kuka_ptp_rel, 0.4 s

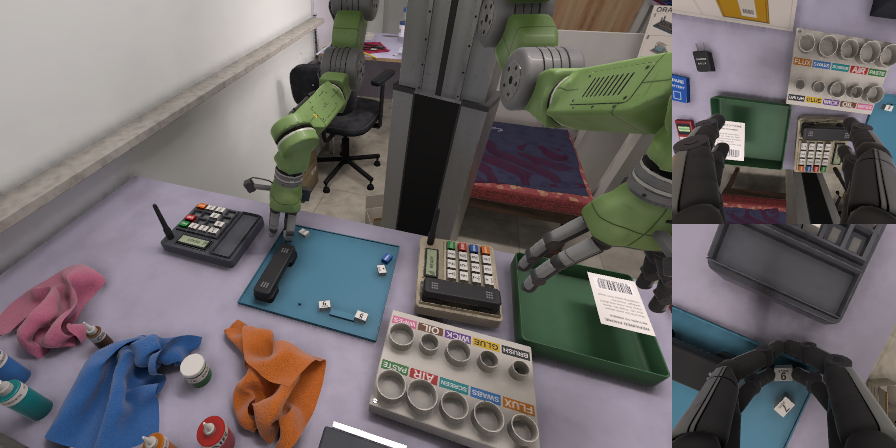R joints -19 -28 53 66 135 102 -57, 440 -134 28, 18 -18 -97, -71 -70 0, 0, tips 18 -6 146, 18 7 146, -18 16 146, -18 -18 146. L joints 37 -24 82 56 117 151 -165, 393 430 217, 0 0 -100, 42 -91 0, 126, tips 18 74 147, 18 -74 147, -18 -74 147, -18 74 147. Torso joints 782. Base. Camera 805 339 579, -57 -47 -68, -61 79 -3

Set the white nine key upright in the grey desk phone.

R: PTP_REL {A1 0.87, A2 -0.86, A3 4.86, A4 0.89, A5 -5.32, A6 8.97, A7 0.39}
R: SET_thumb({thumb_x 0.0, thumb_y -2.7, thumb_z 0.9})
R: SET_index({index_x 0.0, index_y 4.6, index_z 0.7})
R: SET_middle({middle_x 0.0, middle_y 4.6, middle_z 0.9})
R: SET_ring({ring_x 0.0, ring_y -3.8, ring_z 1.0})
